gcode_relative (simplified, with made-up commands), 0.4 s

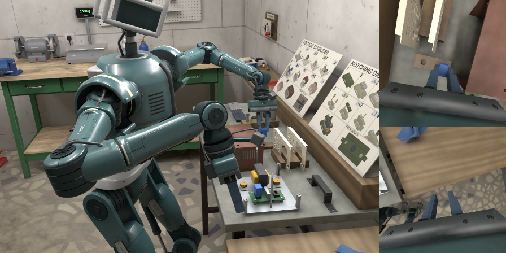R 444 -354 1051, 33 -11 -94, 31 -93 21, 27. L 406 359 931, 13 -28 -95, -92 -40 0, 20. Base. Camera 576 -1028 1524, -31 87 -38, 95 32 -4

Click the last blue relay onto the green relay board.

T2 G91 G1 X7.4 Y-28.6 Z83.3 A0.0 B0.0 C0.0 S10.7
